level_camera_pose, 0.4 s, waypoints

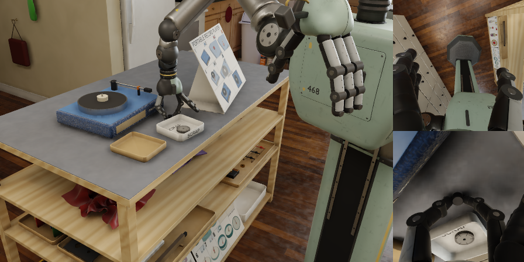R -81 554 1229, 4 100 2, 92 -5 40, 16, tips 0 -19 145, 23 102 129, 0 15 147, -23 99 133. L 183 193 548, 0 100 0, -58 0 82, 126, tips 0 76 145, 23 -74 147, 0 -74 147, -23 -74 147. Camera 573, 1 45 89, 100 -3 0
R480638557504600502592495540016t500500500i500500500m500500500r500500500 L546548387500600500442500582126t500500500i500500500m500500500r500500500

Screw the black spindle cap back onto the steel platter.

R480637557505600502592495540001t500526487i500490508m500464477r500492506
